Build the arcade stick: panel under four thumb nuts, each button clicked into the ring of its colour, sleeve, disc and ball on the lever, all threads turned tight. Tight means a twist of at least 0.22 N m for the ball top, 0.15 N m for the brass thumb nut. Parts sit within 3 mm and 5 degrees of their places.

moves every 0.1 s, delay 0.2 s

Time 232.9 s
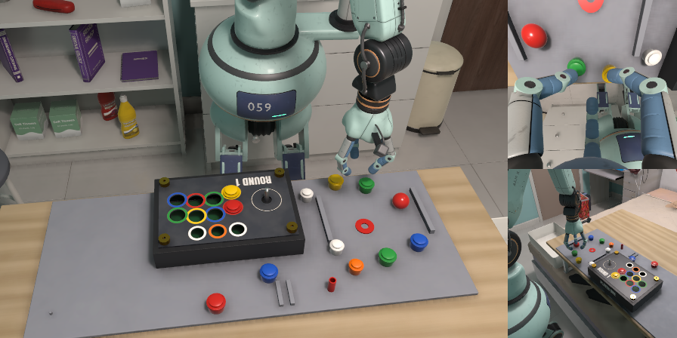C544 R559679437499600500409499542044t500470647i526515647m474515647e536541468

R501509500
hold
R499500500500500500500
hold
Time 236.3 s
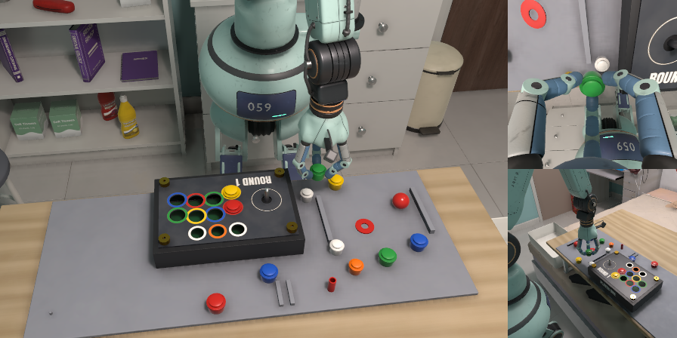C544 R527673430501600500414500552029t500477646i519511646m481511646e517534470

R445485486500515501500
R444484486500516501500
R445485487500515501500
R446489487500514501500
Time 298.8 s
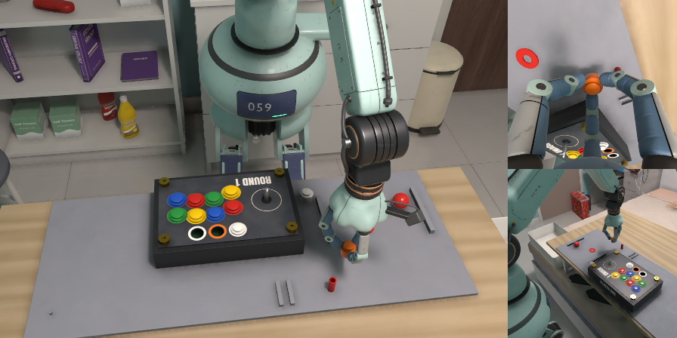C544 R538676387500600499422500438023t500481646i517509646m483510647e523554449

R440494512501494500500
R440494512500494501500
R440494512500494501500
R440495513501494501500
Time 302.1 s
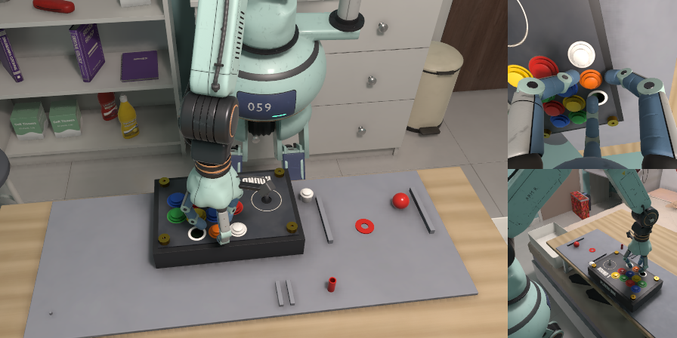C544 R483678397500600500435500424038t500473646i523513647m476514647e496550453

R492509492
R497513497
R500516500
R500518499
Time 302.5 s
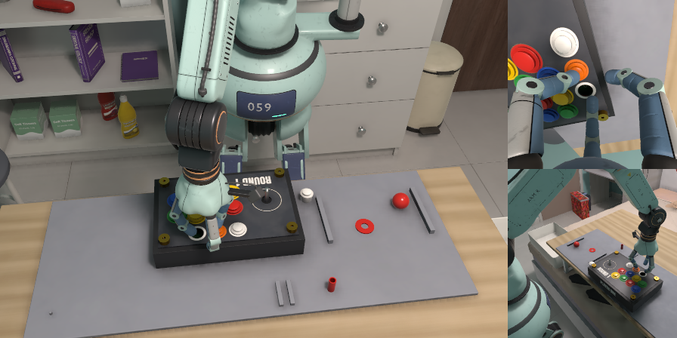C544 R480679394500600500435501424038t500473645i523513647m476514647e494553450

R499518498t500499503
Rt500498504
Rt500497505
hold
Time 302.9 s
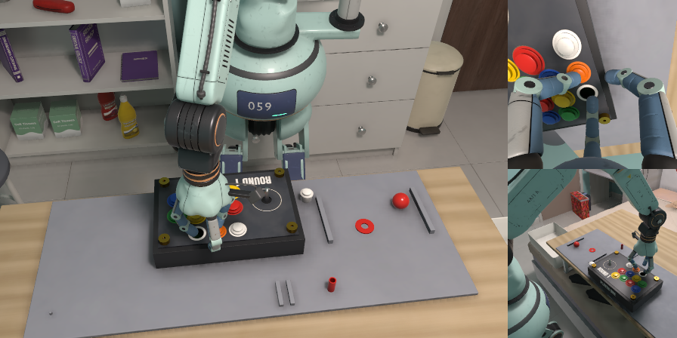C544 R480679394502600502435503424037t500475644i523513647m476514647e494554450

R498515497t500492505i503502500m497502500
R498505497t500490505
R499494499t500489505
R507484505498504502500t500490504
R517478512498508502500t500496501
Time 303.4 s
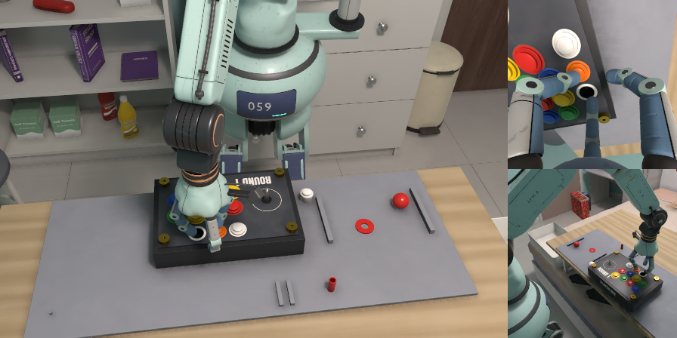C544 R480679394502600502435503424041t500473646i525515647m475515647e494553450

R532482523499511501500t500503498
R544490531500513500500t500505497
R551494535500514500500
R551496536500515500500
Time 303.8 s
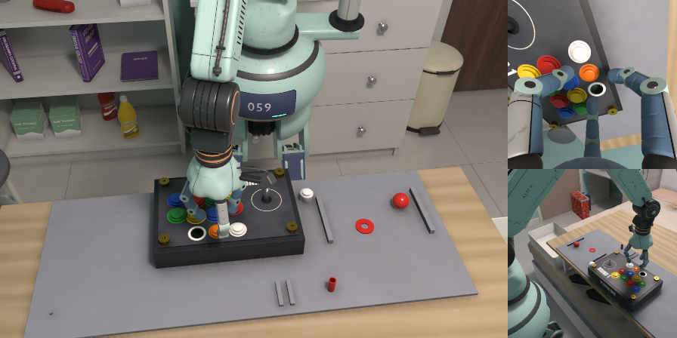C544 R490671401500600500426500433047t500466648i526515647m473516647e502543459

R551496537500516499500
R551497537500516499500
R551499537500516499500
R550503536501515499500
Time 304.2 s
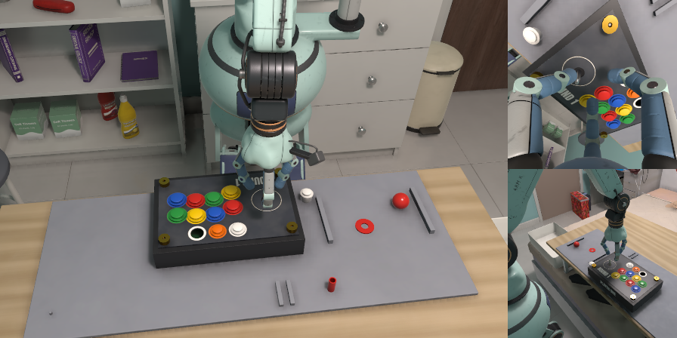C544 R509670414499600500414499449046t500469647i526515647m473516647e509537466

R539520528501514499500
R527538519501513499500
R513540509501509499500
R504530502500506499500
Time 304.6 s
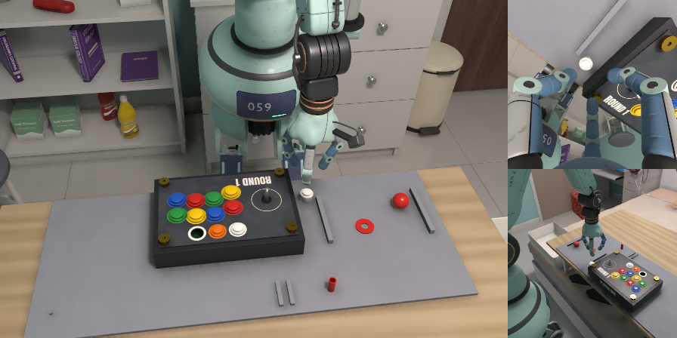C544 R530675430499600500404499471046t500469647i526515647m473516647e520537467

R500516500
R499506500500501500500
R500501500
hold
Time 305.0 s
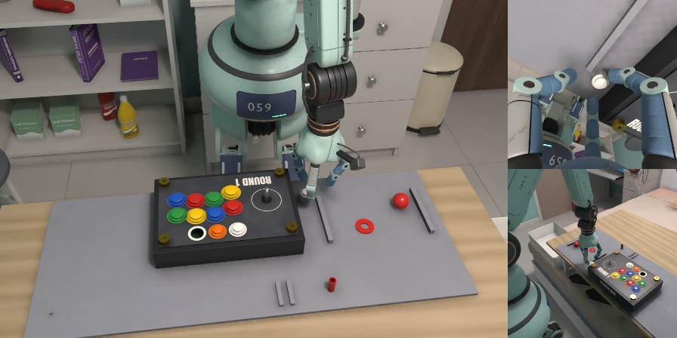C544 R532686431500600500402500478046t500469647i526515647m473516647e522542461

R500501500
R499510500
R498519500
R499515500
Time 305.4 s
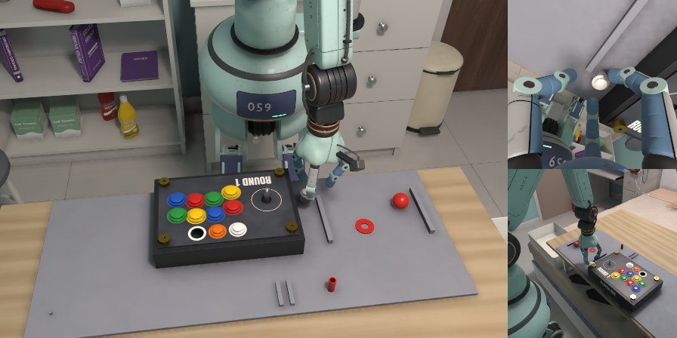C544 R532687431500600500402500479046t500469647i526515647m473516647e523543460

hold
hold
hold
hold
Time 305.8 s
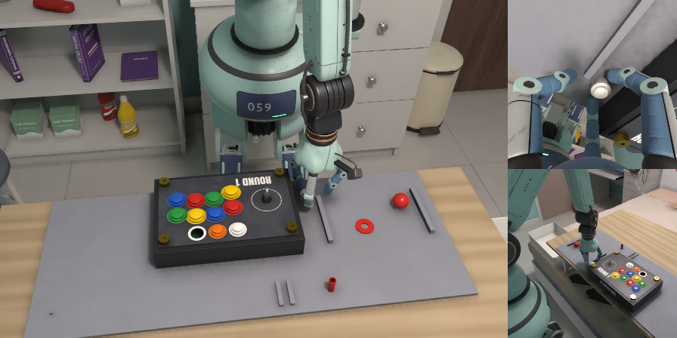C544 R532691431500600500402500479046t500469647i526515647m473516647e523546457

Ri495497501m505497501
hold
Ri494497500m506496500
Ri495497499m506496499
hold
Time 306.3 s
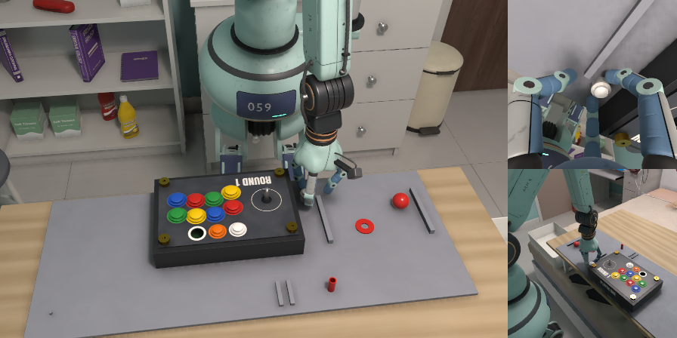C544 R532691431500600500402500479039t500469647i522513648m478513648e523546457

Ri496498499m504498499
Ri494497498m505498498
Ri492497498m507498498
Ri491497498m509498497
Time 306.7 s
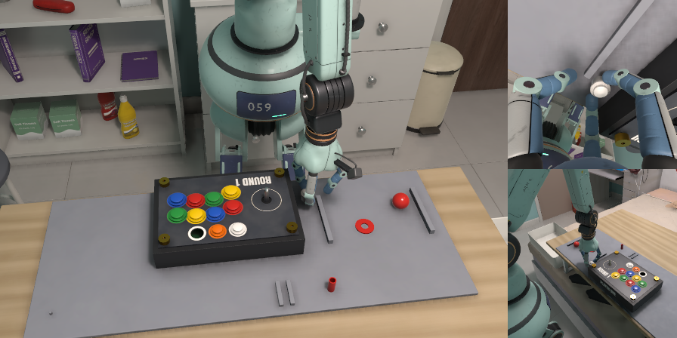C544 R532691431500600500402500479035t500469647i521511647m480511647e523546457

Ri490498497m510499496
Ri490499497m511500496
hold
R500498500500501500500
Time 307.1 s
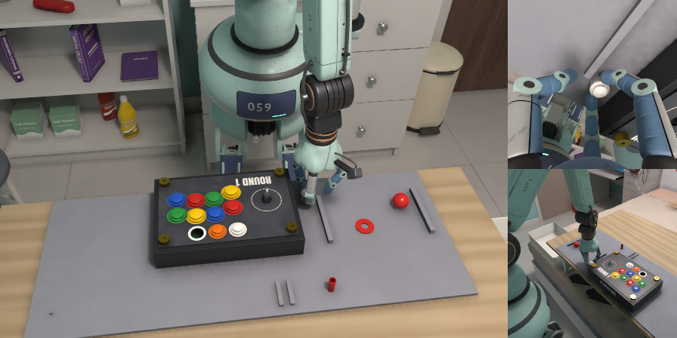C544 R532691431500600500402500479034t500469647i519510647m481510647e523546457

R500486500500505500500
R499472500500509500500
R499456499500512500500
R496448497500514500500
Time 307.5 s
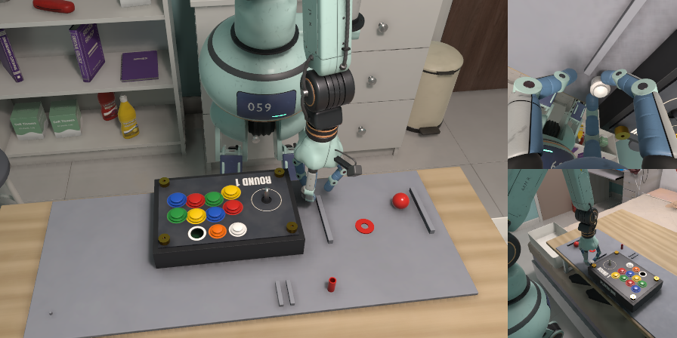C544 R532685431500600500401500485034t500469647i520510647m481511647e522542461

R483454489500516500500
R468468479500518500500
R457485471500519500500
R451499467500519500500
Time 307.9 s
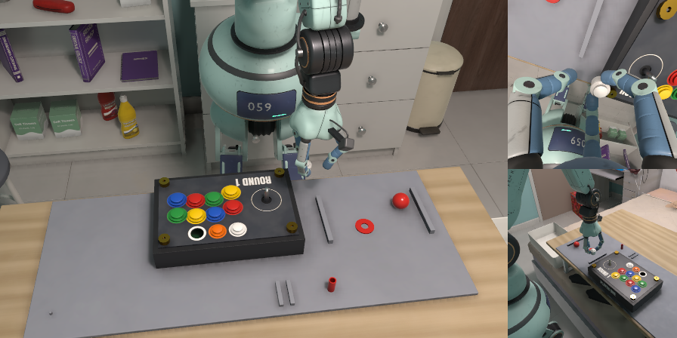C544 R525666426500600500400500509034t500469647i520510647m481511647e515532474

R449505466501519501500
R448506466500519501500
R448507467500518501500
R448507467500517501500
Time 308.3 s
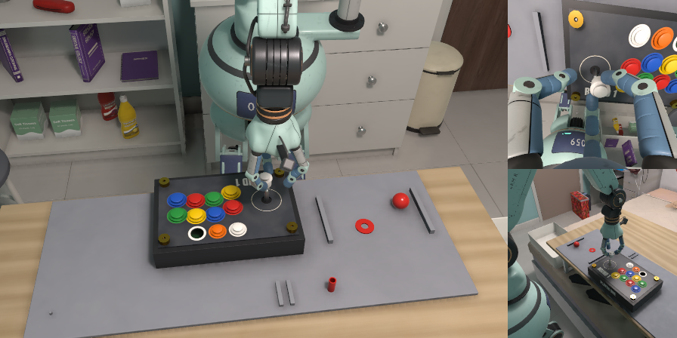C544 R504667412500600500407500537034t500469647i520510647m481511647e507536467

R450508467499516501500
R455510470499514501500
R467514478500510501500
R481516487500507500500
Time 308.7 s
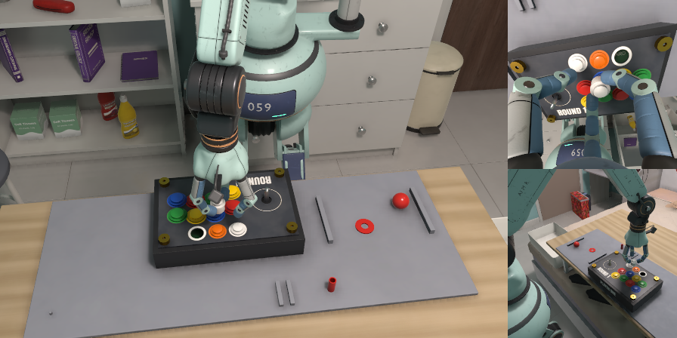C544 R483670399500600500418500558034t500469647i520510647m481511647e497545457

R492511495
R498504499
R500501500499500501500
hold
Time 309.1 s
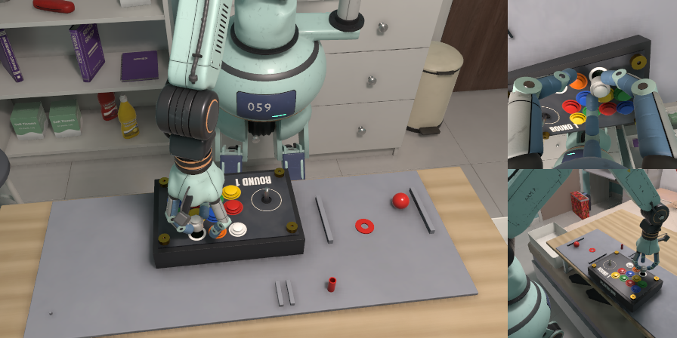C544 R477674395501600501422500563034t500469647i520510647m481511647e494550453

R501500500
R501501500
R501506501499500502500
R501511501498500504500
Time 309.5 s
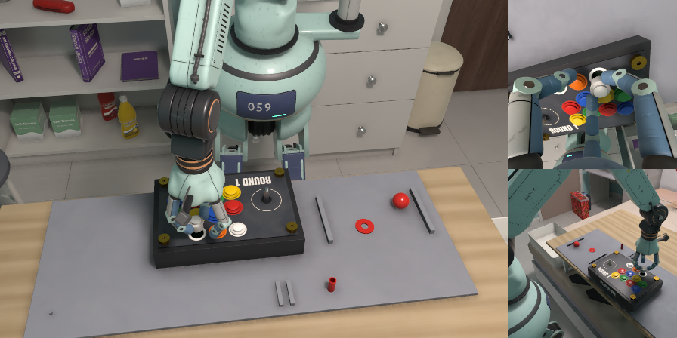C544 R477675395500600500422500563034t500469647i520510647m481511647e494549453

R501513501
R500513501
R499508500
Rm500499500
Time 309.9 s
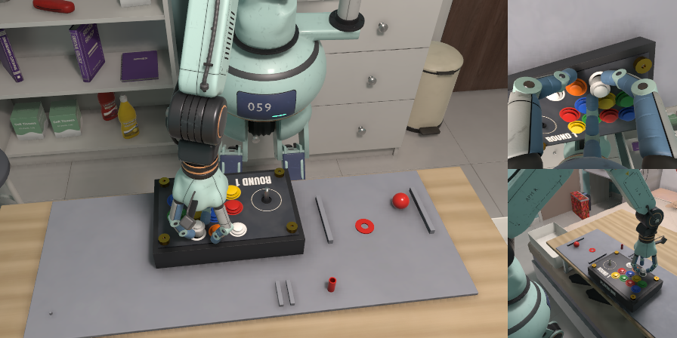C544 R478680396496600498422498563034t500469647i520509647m482511646e495551452

Ri490499497
Ri493500498m502499500
Rt500501500i506503500m496503500
R501501501i504502499m496504499
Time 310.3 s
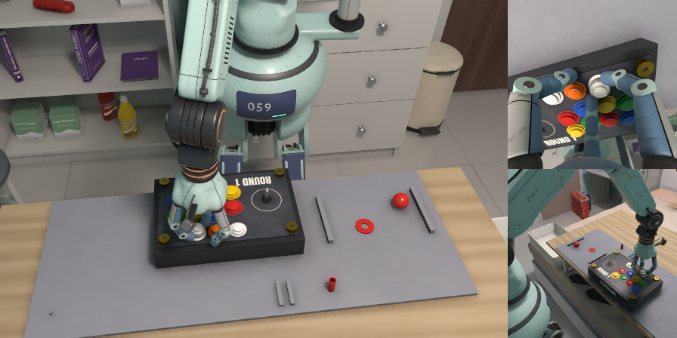C544 R477680395496600498422498563034t500469647i518509647m479511647e494552451

Ri505502499
Ri505503500m496503500
Ri504503500m498501500
hold
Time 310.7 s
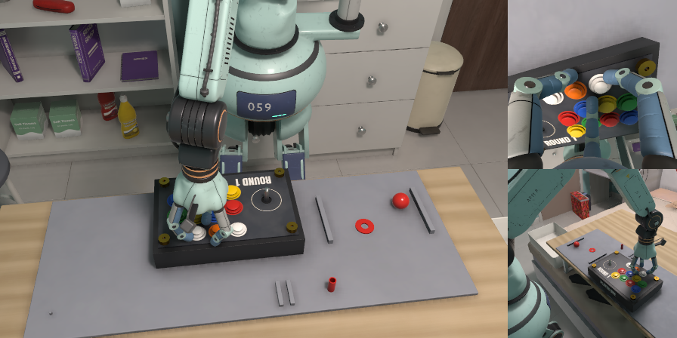C544 R478681396496600498422498563041t500470647i524512646m475514647e494552451

Ri501502500
hold
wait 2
R498492501501500501500t500503499i497498499m503498499
R495485503502500501500t500507498i492496497m508496497
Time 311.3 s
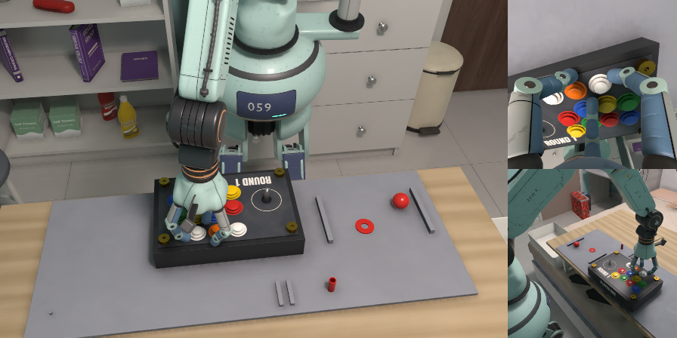C544 R478681396496600498422498563044t500470647i526515647m474515647e494552451

R489488508503500501500t500503499i497498499m504498499
R483496512504500501500t500499501i501501501m499501501
R483502512504500501500
R487505510503500501500
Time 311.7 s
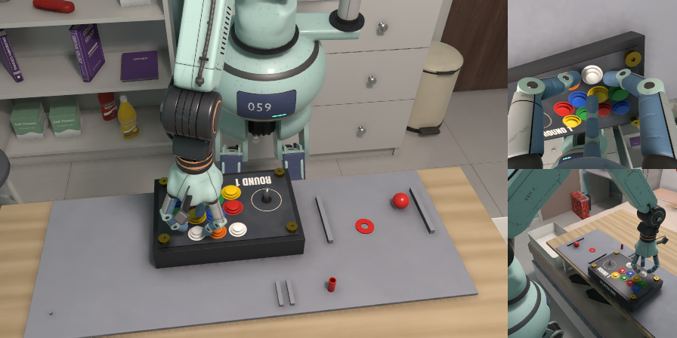C544 R473676399495600502422495563035t500474646i522513645m478512645e493550453

R493510506t500499500
R498514502
R499516500
R498517501t500497502
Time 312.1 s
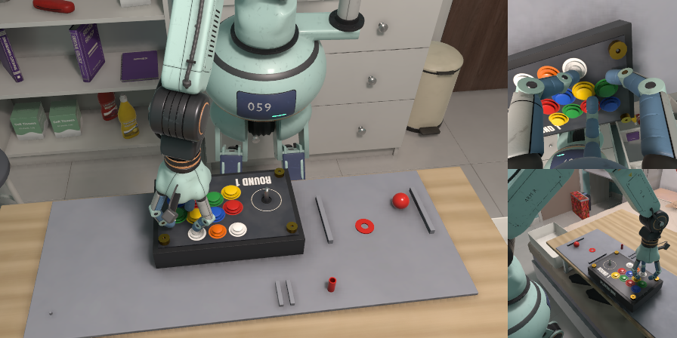C544 R470678402494600504422493563039t500473646i524514646m476514647e491550453

R498517502m499500500
R498517502t500495504
hold
Rt500494504m499499501
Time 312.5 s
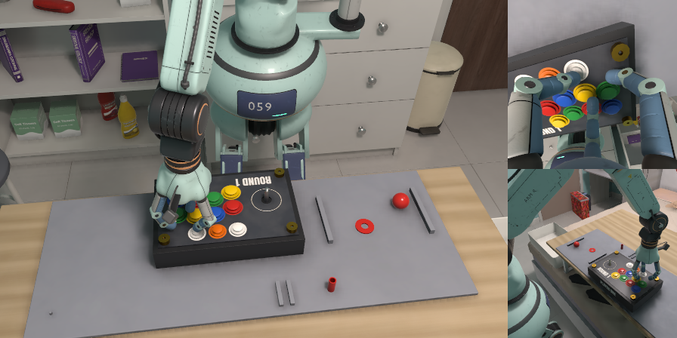C544 R470679401496600503422495563039t500474644i524514647m476515646e491551453

R497515502t500499504i496497500m503497501
R497505502t500505503m507495501
R499493501m504497501
R506486498t500504500i496498500m504497500
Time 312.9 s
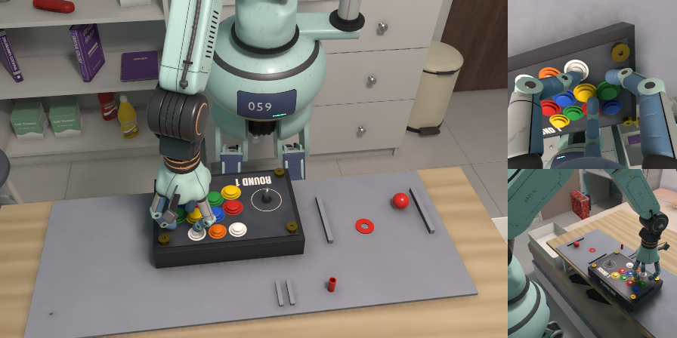C544 R470678401496600503422495563036t500474646i522512647m477513647e491551453

R518482493t500504498i494497498m505497498
R535491487500500500500t500511495i485492493m515491493
R548502481499500499500t500503499i496498498m504498498
R554509480499501499500t500508497i491495495m509495495
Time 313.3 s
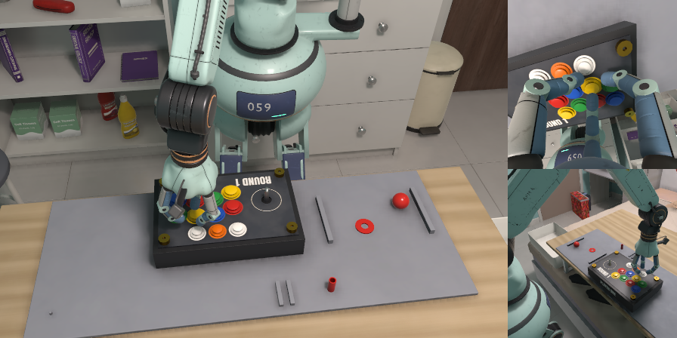C544 R475673400495600504422493563024t500480646i517510646m483510646e493548455

R554509479499501498500t500494503i507504504m493504504
R554510480498500498500
R555510479498500498500
R556511479498501498500
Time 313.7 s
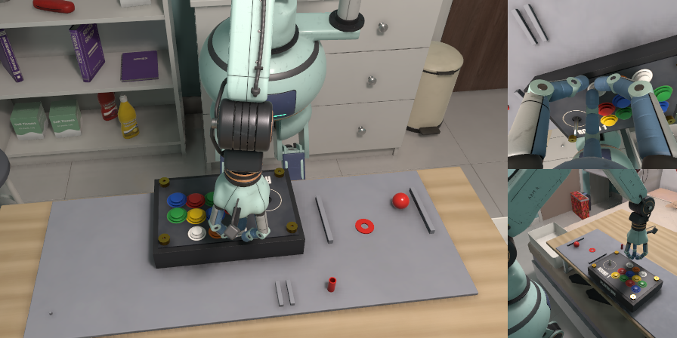C544 R500677390496600503423495563018t500482646i514508645m486508645e506553449

R554511479499501498500
R553511480499500498500
R550510481498500498500
R539510485
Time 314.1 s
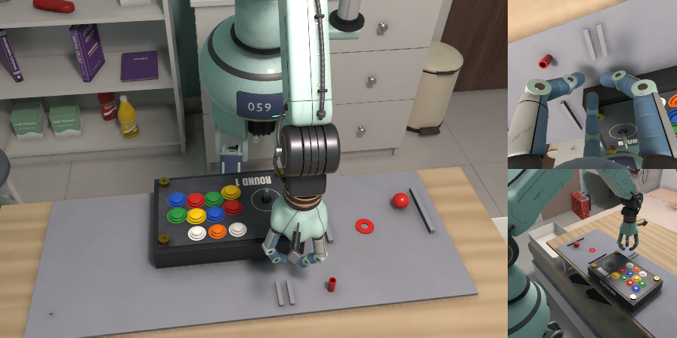C544 R524682381498600502423498564024t500480647i517510646m483510647e517561444

R526510491
R512506496
hold
hold
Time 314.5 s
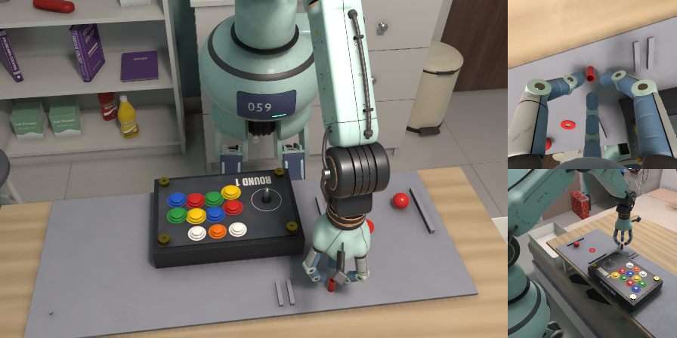C544 R536685376499600500423499564024t500480647i517510646m483510647e523567441

hold
R499507500
R499513500
R499515500
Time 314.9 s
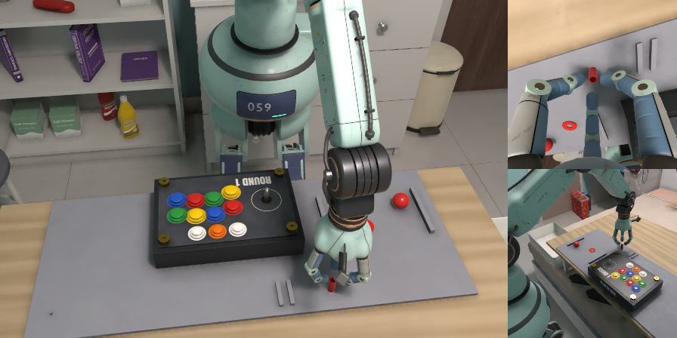C544 R536686376500600500423500564024t500480647i517510646m483510647e523567441

R499512499
R499507500
hold
R500500500
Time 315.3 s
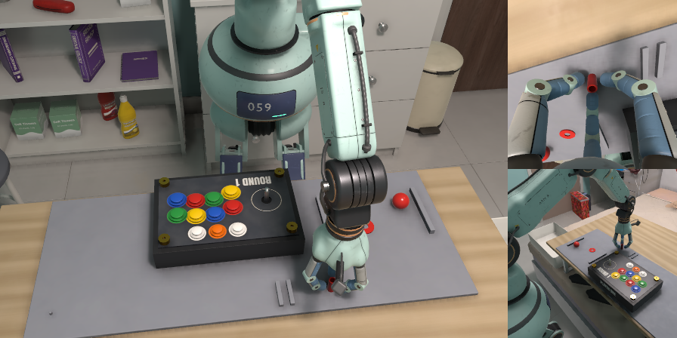C544 R536691376500600500423500564024t500480647i517510646m483510647e523571439

hold
Rt500505500i496498500m504498500
hold
Rt500505500i496498500m504497500
Rt500505500i496497500m505497500
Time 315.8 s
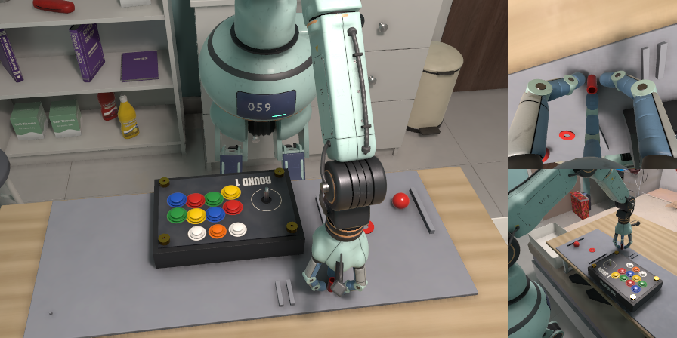C544 R536691376500600500423500564019t500483647i515509647m485509647e523570439

Rt500505500i496497500
Rt500505500i496497500m505497500
Rt500501499i499499499m502499499
Rt500504498i495497497m506497497
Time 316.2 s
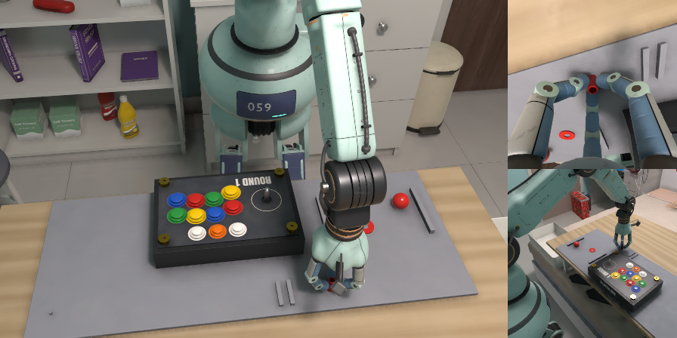C544 R536691376500600500423500564011t500487647i512507647m488507647e523570439

Rt500507496i491495495m509495494
hold
Ri492496496
hold
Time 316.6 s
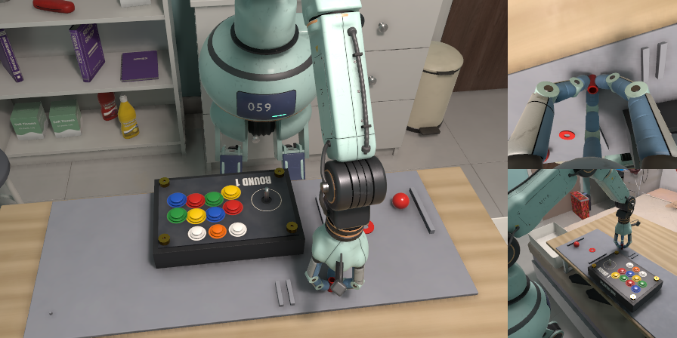C544 R536691376500600500423500564009t500488647i511506646m490506646e523570439

hold
R499487502
R496474506
R487466518
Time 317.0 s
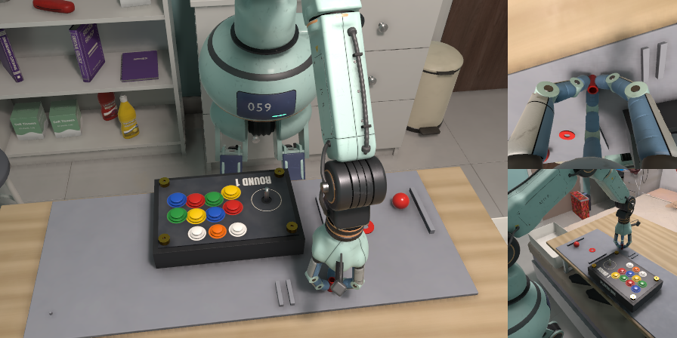C544 R536689376500600500423500564009t500488647i511506646m489506646e523569440

R479466531500501500500
R474472539
R470477545
R468480547
